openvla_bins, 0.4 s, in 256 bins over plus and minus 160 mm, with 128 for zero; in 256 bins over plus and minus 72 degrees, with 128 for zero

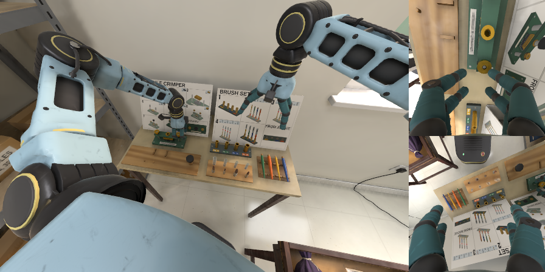R 183 -68 427, 0 62 78, -86 -40 32, 112, tips 19 -66 131, 19 66 131, -19 66 131, -19 -66 131. L -124 -13 721, 0 62 78, 9 -78 62, 35, tips 19 27 131, 19 -25 131, -19 -23 131, -19 23 131. Base. Camera 661, 0 -62 -78

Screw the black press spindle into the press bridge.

129 128 128 128 128 128 255 128 128 128 128 128 128 128 128 128 128 128 128 140 150 111 129 80 68 83 128 127 128 128 129 128 128 128 128 128 128 128 128 128 128
